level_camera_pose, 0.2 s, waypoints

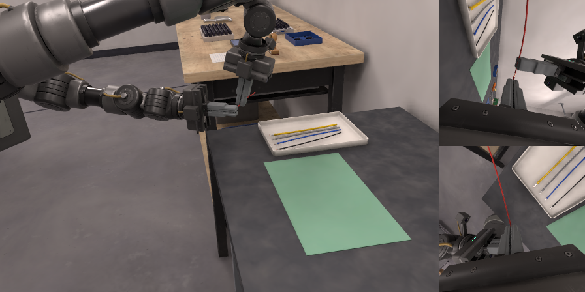R 27 359 935, -24 97 10, 89 26 -37, 1. L 2 370 896, 92 0 -39, 0 -100 0, 1. Camera 494, -4 46 89, 100 8 0
R507590484476597510589526463001 L501593474592500461500400500001

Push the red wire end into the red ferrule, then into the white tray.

R507590484476597510589526463000 L501593475592500461500400500000
